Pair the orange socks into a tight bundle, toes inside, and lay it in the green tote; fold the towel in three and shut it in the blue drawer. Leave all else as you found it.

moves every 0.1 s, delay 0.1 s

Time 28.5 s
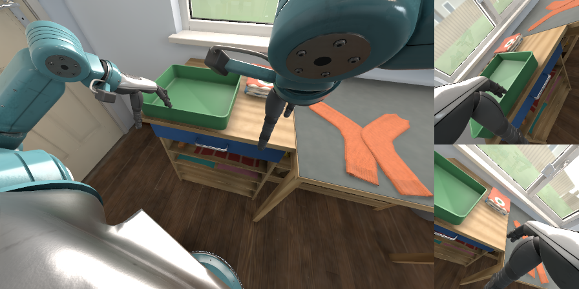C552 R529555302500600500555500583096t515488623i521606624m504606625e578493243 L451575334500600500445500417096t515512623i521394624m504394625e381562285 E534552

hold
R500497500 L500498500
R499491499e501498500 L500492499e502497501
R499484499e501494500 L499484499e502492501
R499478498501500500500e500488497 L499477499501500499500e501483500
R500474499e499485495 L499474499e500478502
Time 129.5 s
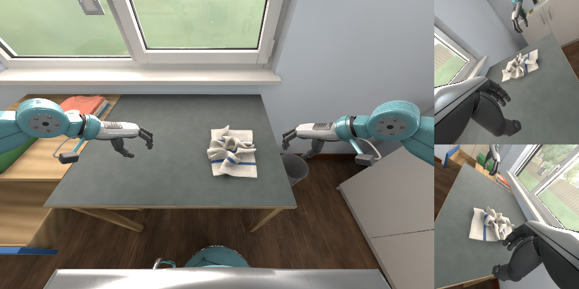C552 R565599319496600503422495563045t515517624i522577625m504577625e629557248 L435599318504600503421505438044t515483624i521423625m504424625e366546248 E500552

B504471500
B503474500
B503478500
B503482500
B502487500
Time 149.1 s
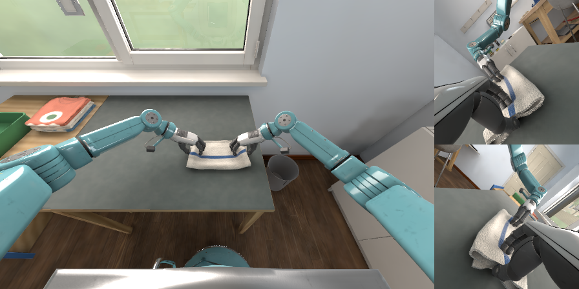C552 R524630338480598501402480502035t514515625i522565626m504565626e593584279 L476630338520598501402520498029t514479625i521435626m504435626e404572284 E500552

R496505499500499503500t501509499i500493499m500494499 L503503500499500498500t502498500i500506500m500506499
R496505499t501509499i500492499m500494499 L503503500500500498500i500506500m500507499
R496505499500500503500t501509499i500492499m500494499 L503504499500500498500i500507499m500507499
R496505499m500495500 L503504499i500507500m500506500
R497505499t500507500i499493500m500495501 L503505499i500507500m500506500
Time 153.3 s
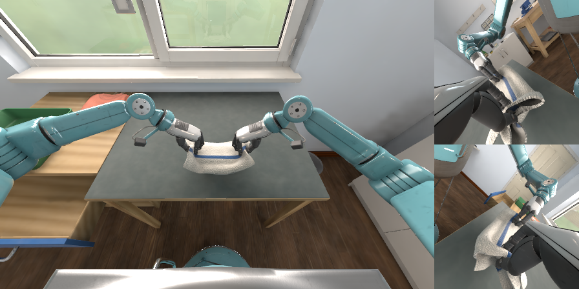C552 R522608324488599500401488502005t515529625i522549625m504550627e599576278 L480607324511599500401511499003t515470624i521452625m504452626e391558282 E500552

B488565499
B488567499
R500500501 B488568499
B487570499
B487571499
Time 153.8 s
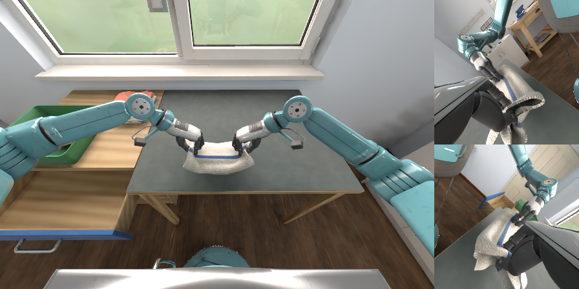C552 R522607324488599500401488502005t515529625i522549625m504550627e598576278 L480607324511599500401511499003t515470624i521452625m504452626e391558282 E500552

B487572499
B487572499
B487572499
B487572499
B486572499
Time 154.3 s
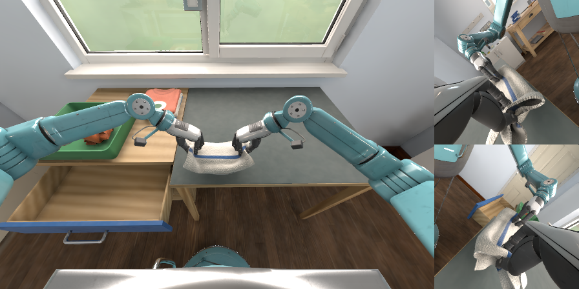C552 R522607324488599500401488502005t515529625i522549625m504550627e598576278 L480607324511599500401511499003t515470624i521452625m504452626e391558282 E500552

B487571499
B487570499
B487569499
B488568499
B488567499
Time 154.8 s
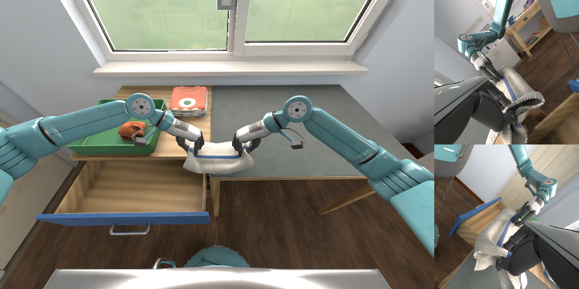C552 R522607324488599500401488502005t515529625i522549625m504550627e598576278 L480607324511599500401511499003t515470624i521452625m504452626e391558282 E500552

B488564499
B489562499
B489559499
B489557499
B490554499
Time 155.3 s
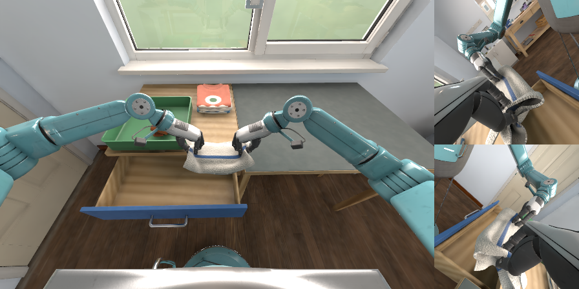C552 R522607324488599500401488502005t515529625i522549625m504550627e599576278 L480607324511599500401511499003t515470624i521452625m504452626e392558282 E500552

B491551499
B492547499
B492543499
B492540500
B493536500
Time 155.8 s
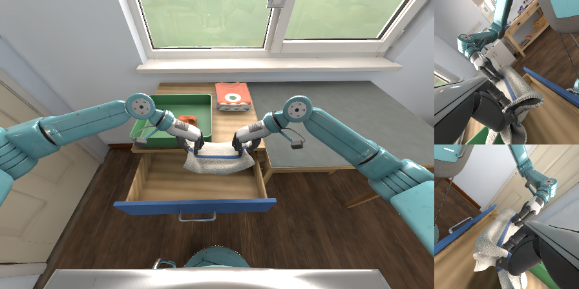C552 R522607324488599500401488502005t515529625i522549625m504550627e602576279 L480607324511599500401511499003t515470624i521452625m504452626e395558283 E500552

B494532500
B495528499
B496524499
B497520500
B497515500
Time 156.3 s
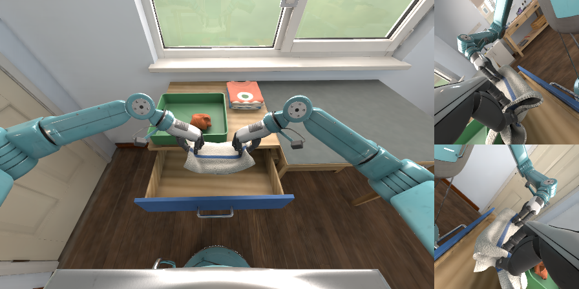C552 R522607324488599500401488502005t515529625i522549625m504550627e601576279 L480607324511599500401511499003t516470624i521452625m504452626e394558283 E500552

B498511500
B499506500
hold
hold
hold
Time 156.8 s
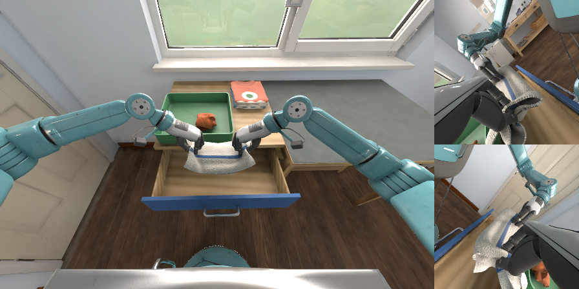C552 R522607324488599500401488502005t515529625i522549625m504550627e602576279 L480607324511599500401511499003t516470624i521452625m504452626e395558283 E500552

hold
R502522497 L501523496500499500500
R504545494500499500500 L503545491500498500500
R505556493500498499500 L504556490500498500500
R504556494 L503555492500498500500e507524494
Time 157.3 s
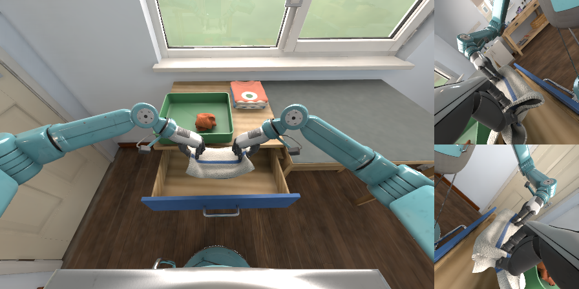C552 R522619322488599500401488501005t515529625i522549625m504550627e602582275 L481619321511599500401511497003t515470624i521452625m504452626e396565281 E500552

R503556496 L502556495t506456477e510524495
R502555498 L501555498e512525495
R501552501 L500552501e515525495
R501548503 L499548503e517524496
R501541505 L499541505e517521497
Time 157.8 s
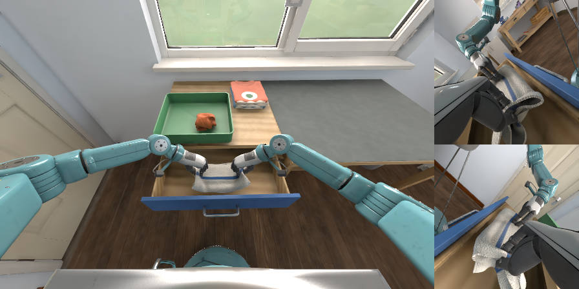C552 R523647321489599500401489500005t515529625i522549625m504550627e596591270 L482648320511599500401511496003t515470624i521452625m504452626e403578279 E500552

R501536507 L499536508e518519498
R501532509 L499532509e520517498
R500530508 L499530508e520515498
R500519505 L499519505
hold
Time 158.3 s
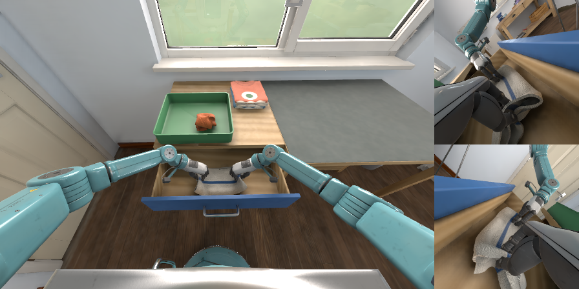C552 R523665325489599500401489500005t515529625i522549625m504550627e586595272 L481665324511599500401511496003t515470624i521452625m504452626e413586278 E500552

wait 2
R501501500
hold
R502500500t505536484i497481490m501491493 Lt504467485i497518490m501506494
R503500500t502509497i500510501m500514500 L497501501t501493497i500489501m500484500
R504501500t501486500i500526501m500528499 L496501501t500515500i500473501m501471500
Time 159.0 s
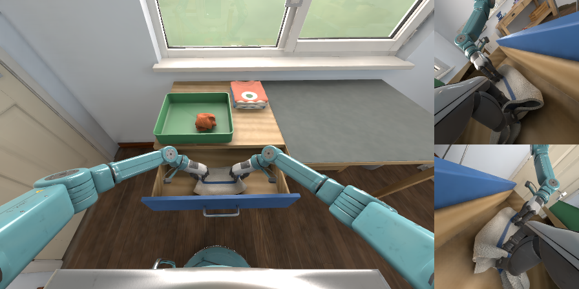C552 R524665325489599500401489500006t515530624i522550626m504552626e587595271 L481665324511599500401511496004t516470624i522451625m503450626e412586278 E500552

R504501500t500480500i499530499 L497500500t499521501i500469500m501475500
R503500500t500477500i498528497m500522498 L498499500t499522501i499471497m501480499
R502500500t500489500i498520496 L497500500t500510500i499486498
R502500500t500498500i500505499m500505500 L497500500t500502500i499497500m500495500
R503500501i501497501m500499500 L497500500i500503501
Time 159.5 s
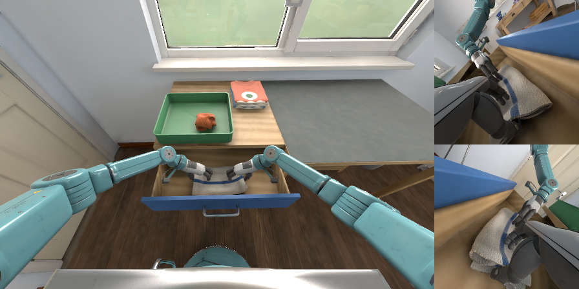C552 R526666325489599500401489500061t515510624i520588623m504584625e587595271 L479666324511599500401511496057t515489624i521415624m504418625e411586277 E500552

R504500501i501494502m500498501 L497500500
R503499500 L496500500
R503500500 L496500500
R503500500 L497500500
R504500500 L497500500
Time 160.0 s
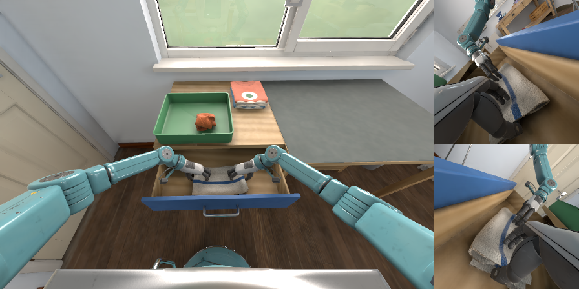C552 R527666325489599500401489500056t515511624i521582625m504582626e588595271 L477666324511599500401511496056t515489624i521418625m504418625e410586277 E500552

R504500500 L497500500
R503500500 L497500500
R503500500 L496500500
R508500500 L492500500
R513500500 L487500500
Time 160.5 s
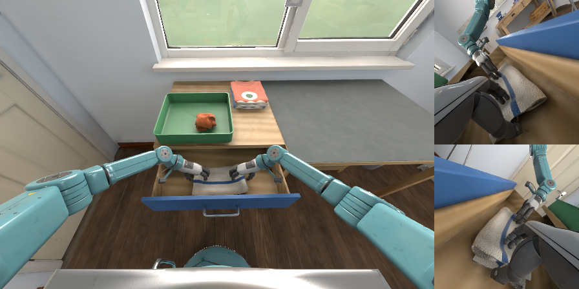C552 R529665325489599500401489500056t515511624i521582625m504582626e590594270 L475666324511599500401511496056t515489624i521418625m504418625e409586276 E500552

R519497500 L481497499
R523493500 L477493499
R521484498 L479484497
R516473495 L484474495
R510463494 L491462494e474477497
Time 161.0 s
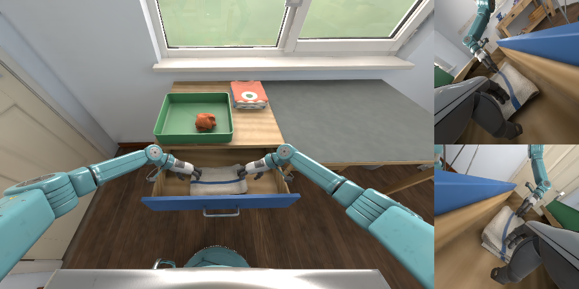C552 R540660325489599500401489500056t515511624i521582625m504582626e599591267 L465661323511599500401511496056t515489624i521418625m504418625e399582272 E500552

R505456493e525482496 L495455493e474473498
R501451492e524480498 L498452492e476473497
R500449491e521480498 L500449491e479474497
R499448492 L502448491e482474497
R499450492 L502450492
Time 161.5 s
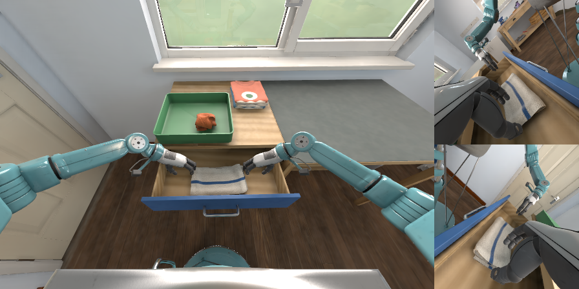C552 R541635321490599501401490500056t515511624i521582625m504582626e611581266 L464635319511599501401511495056t515489624i521418625m504418625e387567271 E500552

R499468495 L501468494
R499488498 L500488498
hold
hold
R500500500
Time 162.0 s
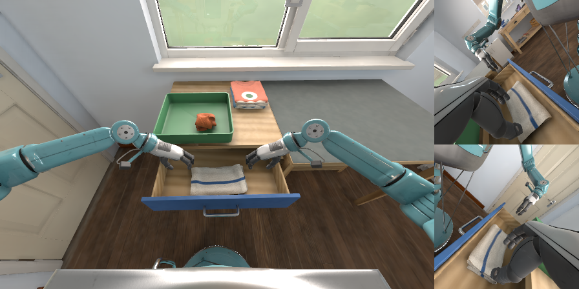C552 R541624319489599500401489500056t515511624i521582625m504582626e613578266 L464624317511599500401511496056t515489624i521418625m504418625e385564270 E500552

hold
hold
L501500500
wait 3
L504505478502500500500t500495500i500505500m500505500
L507510455504500501500t500489500i500511500m500511500
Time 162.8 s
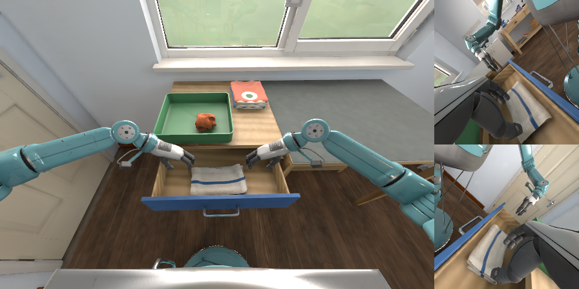C552 R541624319489599500401489500056t515511624i521582625m504582626e613578266 L464624316511599501401511496055t515488624i521418625m504418625e384564269 E500552

R501499499 L508512444506499501500t500488500i500512500m500512500
R504498499500501500500 L508512446506499500500t500489500i500512500m500512500
R510494498500502500500 L507514452507500500500t500490500i500511500m500512500
R516489496500504500500 L506517459509501500500t500490500i500511500m500512500
R525483494500507500500 L505521466512500500500t500490500i500505500m500505500
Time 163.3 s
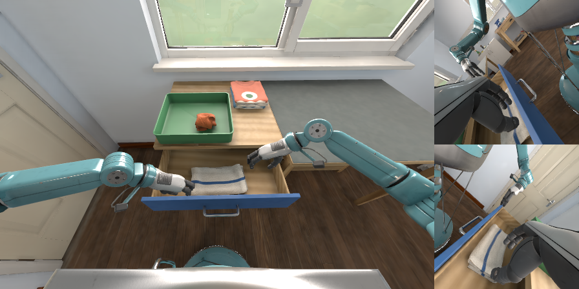C552 R544622318489599500401489502056t515511624i521582625m504582626e616576263 L469631289510599513401510496021t515473625i521436625m504436626e377567256 E500552

R533478493499509500500 L503524473515500501500t500496500i500504500m500504500
R537476492499510499500 L501526481517500501500t500498500i500501500m500501500
R537476491499510499500 L500528487518500500500t501494498i500506499m500504499
R531479492500508500500 L500529492519500500500t500498500i500501500m500501500
R524484494500506500500 L500529495519500501500t501493498i500504499m500503499
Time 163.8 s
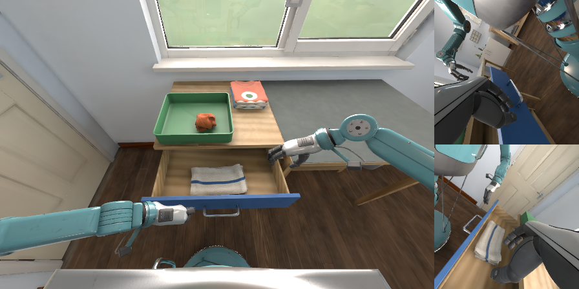C552 R562610314490600502402490519056t515511624i521582625m504582626e629563251 L470645278509591540401511499005t515464624i521443625m504443625e378578240 E500552

R515491497500504500500 L500528499519500501500t500501500i500498500m500499500
R507496499 L499527504520500501500
R503499499 L499525509519500500500t499503501
R501499500 L499523514516500501500
L498519522513500501500
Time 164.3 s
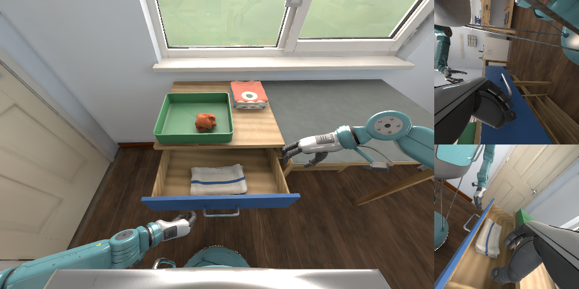C552 R567607313490599502403490524056t515511624i521582625m504582626e631560247 L470657281509575566401510502006t515463624i521442625m504442625e384589224 E500552

L498514530510500501500
L499509538507500500500
L498505548
L498503554502500501500m499498502
L498501557
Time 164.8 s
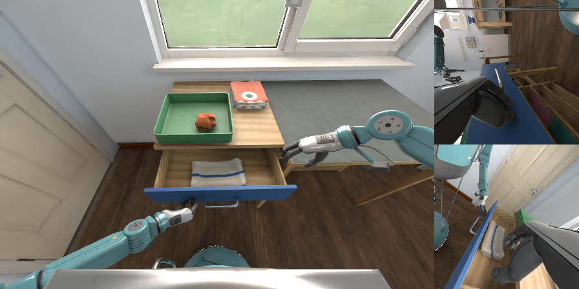C552 R567607313490599502403490523056t515511624i521582625m504582626e631560248 L470664300509563577400509504006t515464624i521442625m504444623e393598229 E500552

R500501500500501500500 L498500558m499497503
L497500558500499500500m500496503
L497500557m500495503
L498500557m500495503
L498500556501500500500
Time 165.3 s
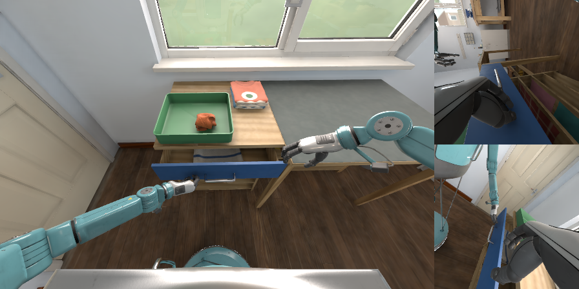C552 R567607313490599503403490524056t515511624i521582625m504582626e631560248 L469664326508562578400508504006t515464624i521442625m504444625e397597248 E500552

L498500554m500495503
L498499548m500495502
L498499541500499501500
L499499532m500495502
L499498525
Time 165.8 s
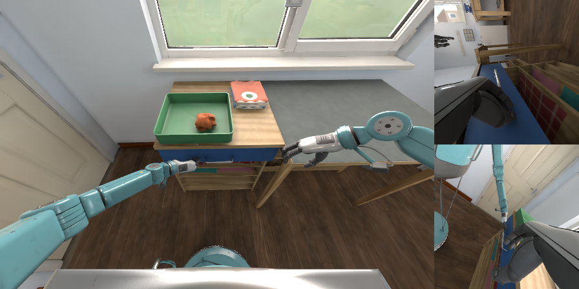C552 R567607313490600503403490524056t515511624i521582625m504582626e631560247 L467665352508561578400508504007t515464624i521442625m504442625e410595267 E500552

L500498515m500499500
Lm500502499
Lm499502499
L498499504
hold
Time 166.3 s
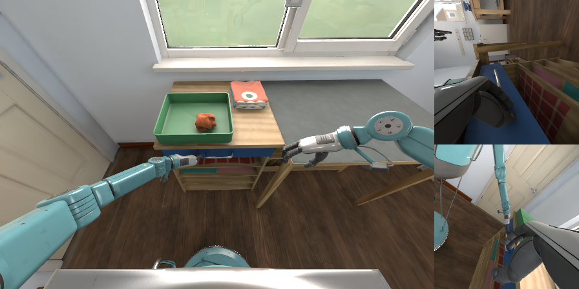C552 R567607313490599503404490524056t515511624i521582625m504582626e631560247 L468665356509562578400508505008t515464624i521442625m504441625e413594270 E500552

L497498501t500504500i500497500m500498500
L498497487500499500500t500509500i500491500m500491500
L499496470t500512500i500489500m500487500
L501495459499500500500m500491500
L501493459498500500500m500497500
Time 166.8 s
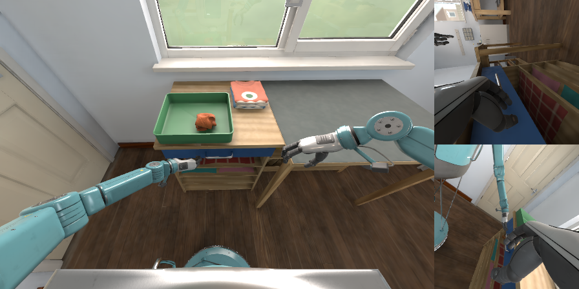C552 R567607313490599503404490524056t515511624i521582625m504582626e631560247 L468663346508562578400508504029t515475624i521431625m504430625e404594263 E500552

L501489460496500500500
L501483460494500500500
L501476461492500499500
L501474464491501499500
L501483477494501500500
